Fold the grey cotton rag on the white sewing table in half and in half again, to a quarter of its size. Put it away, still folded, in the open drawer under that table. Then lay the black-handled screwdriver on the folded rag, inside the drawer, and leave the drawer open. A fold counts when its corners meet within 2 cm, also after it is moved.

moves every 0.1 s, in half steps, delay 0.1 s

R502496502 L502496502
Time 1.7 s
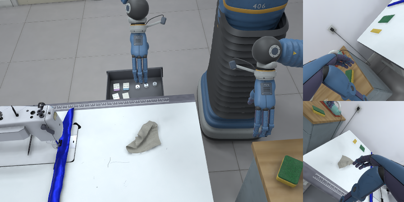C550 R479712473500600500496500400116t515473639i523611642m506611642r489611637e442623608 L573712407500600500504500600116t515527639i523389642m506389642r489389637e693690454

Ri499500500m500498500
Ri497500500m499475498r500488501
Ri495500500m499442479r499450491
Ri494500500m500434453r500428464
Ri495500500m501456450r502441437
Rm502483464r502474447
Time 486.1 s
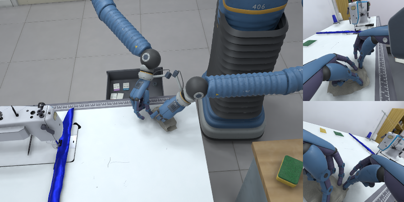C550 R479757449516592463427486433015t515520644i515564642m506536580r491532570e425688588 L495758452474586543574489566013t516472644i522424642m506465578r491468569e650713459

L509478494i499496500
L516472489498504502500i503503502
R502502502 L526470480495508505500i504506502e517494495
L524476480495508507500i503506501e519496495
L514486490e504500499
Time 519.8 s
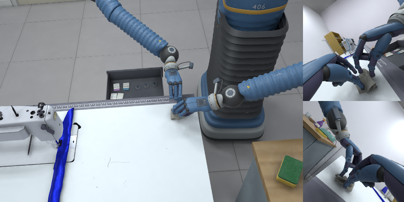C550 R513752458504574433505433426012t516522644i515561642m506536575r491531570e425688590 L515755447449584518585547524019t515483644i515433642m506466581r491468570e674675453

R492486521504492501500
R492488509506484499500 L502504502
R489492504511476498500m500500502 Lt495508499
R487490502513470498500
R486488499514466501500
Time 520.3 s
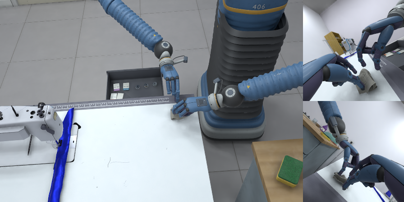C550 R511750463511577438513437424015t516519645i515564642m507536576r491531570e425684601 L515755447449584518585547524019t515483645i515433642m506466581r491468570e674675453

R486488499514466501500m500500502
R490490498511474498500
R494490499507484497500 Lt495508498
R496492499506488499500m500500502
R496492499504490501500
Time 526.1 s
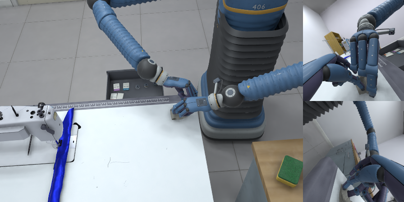C550 R524754458536584459590458493016t516519645i515564642m506536577r491531570e425698583 L515754447449584518585547524020t515484644i515433642m506466581r491468570e674675453

R504502501
R504502499
hold
R502500500
Rt498500500
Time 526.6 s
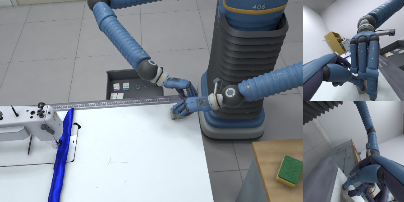C550 R525755458536584459590458493016t516519645i515564642m506536577r491531570e425700583 L515754447449584518585547524020t515484644i515433642m506466581r491468570e674675453

R502498500
hold
hold
R502500500
R504502499t498499500
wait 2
Rm501500502
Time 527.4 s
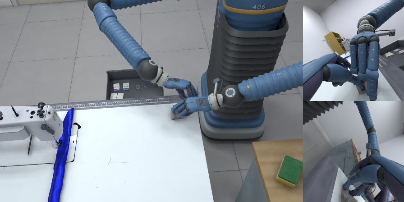C550 R525755458535584458591458493015t515520645i515564642m506536577r491531570e426701582 L515754447449584518585547524020t515484644i515433642m506466581r491468570e674675453

R502500500
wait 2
L504490503
R502502500t498498499 L506482503t496509498
L506474499t496508499
L507472495500502502500t500499500
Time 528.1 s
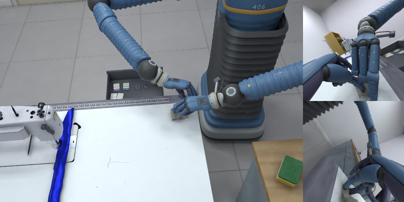C550 R525755457535584458591458493015t515520644i515564642m506536577r491531570e425701582 L515753447449584518585547524023t514488644i515433642m506467581r491468570e675674453

R504500501t499496500 L506478491500510498500t501496500
R504502501 L504488491501518494500
L502490488499524492500t500498500
L503492484499528492500
Rt499496499 L502492478499532492500e435468513
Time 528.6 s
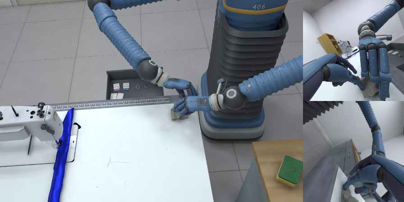C550 R525755457535584458591458493015t515520645i515564642m506536577r491531570e426701582 L516749445455586525589543511020t515484644i515433642m506466581r491468570e669662455

R504504501e502516498 L502492478500532490500e439490509
Re502518498 L504494480500530490500e448508507
L503492484499526492500e457516504
R504504501t498495499e503518496 L504502491501518492500e465528500
Re502516498 L501494492501512496500e474522499
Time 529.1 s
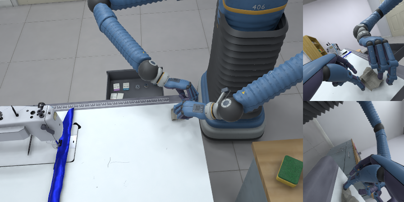C550 R525755457535584458591458493014t514521644i515564642m506536577r491531570e426701582 L517749440470589535592536487020t516484644i515433642m506466581r491468570e657659457

L503492494500506498500e482512501
Rt499495499 L502500502e484516499
Rt499494499
hold
hold
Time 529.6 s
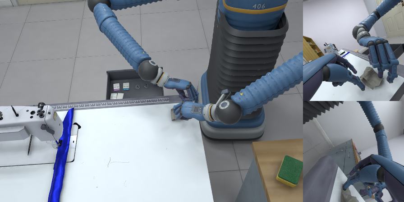C550 R525755457535584458591458493016t515519644i515564642m506536577r491531570e426701582 L517748439473589536592534483020t516484644i515433642m506466581r491468570e655660458

R502506500
L504494501498498502500
L506496499495496505500
Rt500494499 L509500496490490510500e534526490
R502504500 L514502490485484514500e558544484
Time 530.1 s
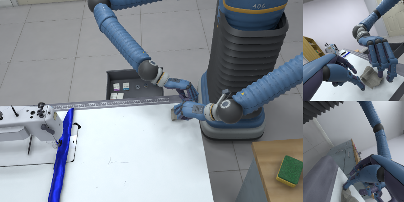C550 R525755457535584458591459493015t514520644i515564642m506536577r491531570e426702582 L518748439470589534592536485020t516484644i515433642m506466581r491468570e657660457

R504504501t500493499 L518502489483478517500e568546484
L521498487480476521500e569542488
L520500489480476521500
R502504502 L518500489480476523500
L518508491480476523500
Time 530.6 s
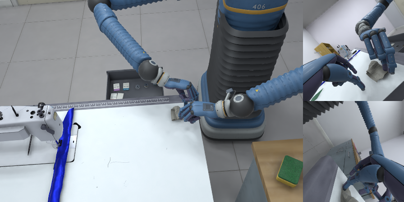C550 R525755457535584458591458493016t515519644i515564642m506536577r491531570e426701582 L521749434451587510587550495020t516484644i515433642m506466581r491468570e676670454

R502506500 L518506489480476521500
L518504489480476521500
L516504491478478522500
L516506489478478522500
R502504502 L516506489480478521500
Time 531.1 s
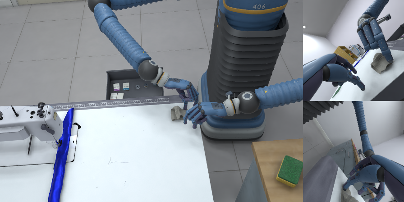C550 R525755457535584458591459493016t515519644i515564642m506536577r491531570e426702582 L525751429436575482576565502020t516484644i515433642m506466581r491468570e693697454

L514504490485480518500
L509502494487484514500m500500501
L507500497490490508500
R502506500
R502504500
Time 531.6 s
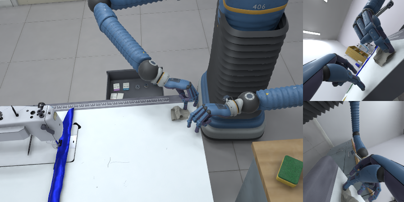C550 R525755457535584458591458493016t515519644i515564642m506536577r491531570e426701582 L527752426432564465567574504020t516484644i515433642m506466581r491468570e700725461

Rt500493500 L502496500500500502500
L502498500
hold
Rm500499502 Le494510501
Rt500494499 Le495526507
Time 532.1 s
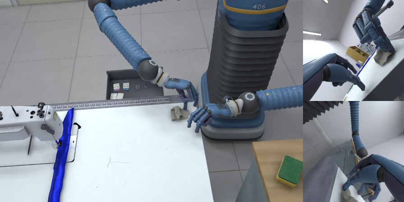C550 R525755457535584458591459493016t515518645i515564642m506536577r491531570e426701582 L527752426431563464566575504020t516484644i515433642m506466581r491468570e700727461

Le494540513
R502506500 Le493544515
Le491544517
Le491544517
R502504502 Le491542519
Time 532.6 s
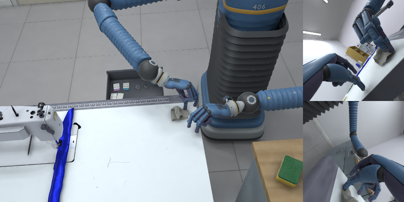C550 R525755457535584458591459493016t515519644i515564642m506535578r491531570e426702582 L527752426431563465567575504020t516484644i515433642m506466581r491468570e700736464

Le489544518
Le486544520
R502506500 L502498502m501500499e486546522
Le484546521
R502504500 Le481550525
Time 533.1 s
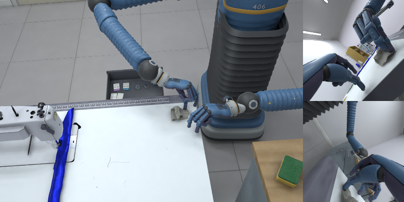C550 R525755457535584458591458493016t515518644i515564642m506535578r491531570e426701582 L527752426431563465567575504020t516484644i515433642m506466581r491468570e698747470

Rt501495499 Lm500500501e479554529
Le476556532
Lt499500499e471558535
L498494502501502496500e480522511
L496492501501506492500t499501499e494468477
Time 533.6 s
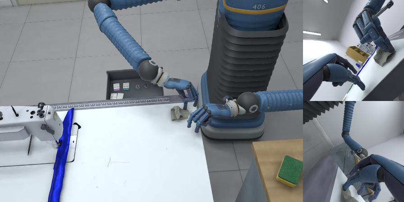C550 R525755457535584458591459493016t515518644i515564642m506535578r491531570e426702582 L527752426431564465567574504019t516483644i515433642m506466581r491468570e694761478

R502504502t500495499 L492490499505512485500e504408442
L488490500506518477500e502360421
L486488499507520473500e490346421
R502506500 L486490498509522471500e475354435
Rt500495499 L486490498510522469500
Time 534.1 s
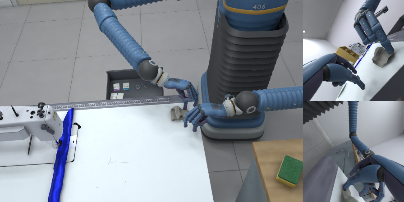C550 R525755457535584458591458493016t515519644i515564642m506536578r491531570e426701582 L524751426440577477579561497018t516482644i515433642m506465581r491468570e694737464

R502504502 L484486499510522469500
L483490503510522469500
L481490503510522469500
R504504501 L482488501509522471500
L482488501509522471500
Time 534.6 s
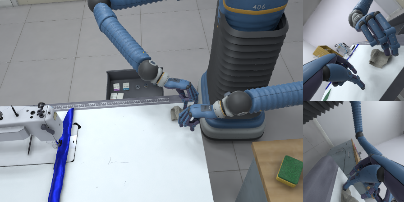C550 R525755457535584458591459493015t514519644i515564642m506536578r491531570e426701582 L520750426461592494591537483018t516482644i515433642m506465581r491468570e681716456

Rt501495499 L484490501507522471500
L483490503507522471500e411458500
L483492503508522469500e406440501
R502504502 L483492503508522469500e402432505
R502504502 L483496505507522471500e396448512
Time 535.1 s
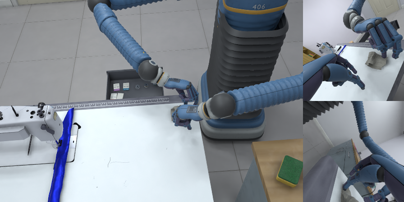C550 R525755457535584458591459493016t515519644i515564642m506536578r491531570e426701582 L517749427488599507593514466018t516482644i515433642m506465581r491468570e660705456

R504504501 L482494507507522471500
Rt501494499 L476496520503520470500
L469498535500520467500
L470500543497518469500
L474500542497516473500
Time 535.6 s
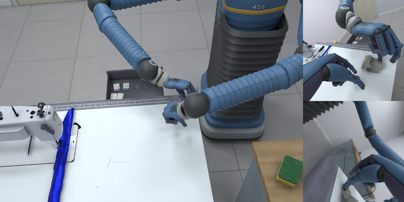C550 R525755457535584458591459493015t515519644i515564642m506536578r491531570e426701582 L511749433518598511585490448018t516482644i515433642m506465581r491468570e635694461

Rt501494499 L486506532497512481500
L494510523498506489500
L502514513499502496500
L504516511
L504516509
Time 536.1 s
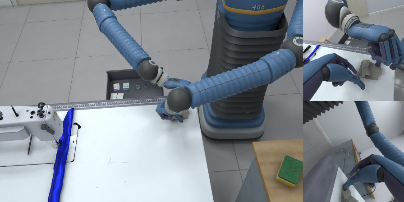C550 R525755457535584458591459493016t515519644i515564642m506536578r491531570e426701582 L509753439531595508579479442018t516482644i515433642m506465581r491468570e623692466

Rt501494499 L505516507
L505510505
hold
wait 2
Lt498502500m500500499
hold
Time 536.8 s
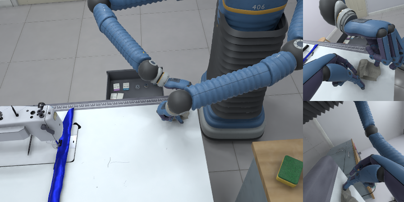C550 R525755457535584458591458493016t515519644i515564642m506536578r491531570e426702582 L510756440530595508579479442019t516483644i515433642m506465581r491468570e624694465

L504496501
Lt499501500
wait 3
L504500503
L504502503
L506502503
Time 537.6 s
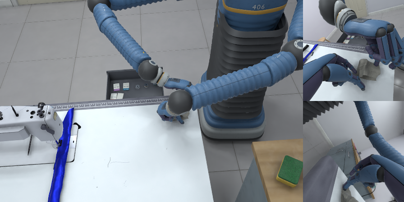C550 R525755457535584458591459493016t515519644i515564642m506536578r491531570e426702582 L510756440530595508579479442020t516484645i515433642m506466581r491468570e624695465

L504502503
hold
Li500499501
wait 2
R502484502 L504500501
R501472506500500498500 L504502501i499498501
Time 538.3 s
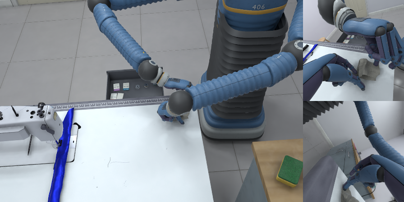C550 R525755457535584458591458493016t515519644i515564642m506536578r491531570e426702582 L510757440530595508579480442019t516484645i515434642m506466581r491468570e624695465

R497458506t500497500 Li499497501
R493452503t498501500m500499502
R479460494t498503500 Li499496502
R466478486 L504504503
R465488481 L504504503i499496502
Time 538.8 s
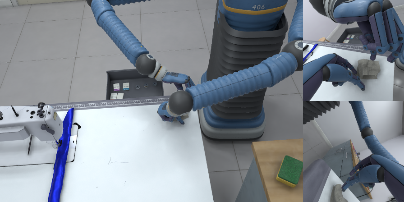C550 R522746457536584458590458493018t516516644i515564642m506535579r491531570e425693583 L510757440530595508579480442019t516484645i515435642m506466581r491468570e625695465

R471494483
R483496491 Li500494502
hold
R502496502500500500500
L504502503i499493502
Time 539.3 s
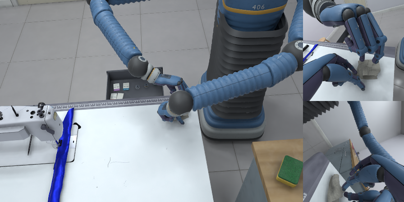C550 R516745454536583458590458493017t516518644i515564642m506535579r491531570e425693583 L510757440530595508579480442019t516484645i515435642m506466581r491468570e625695465

hold
R502498500 L504504503
R503506492
R505514485 Li499493501
R504518487 Li500493501
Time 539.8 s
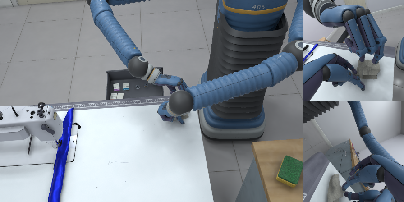C550 R516746453536583458590457493017t516518644i515564642m506535579r491531570e425695583 L510757440530595508579480442019t516484645i515434642m506466581r491468570e625695465

R501516494
R500514502 Li499492502
R499512508 Li499492502
R498510512
R498508514
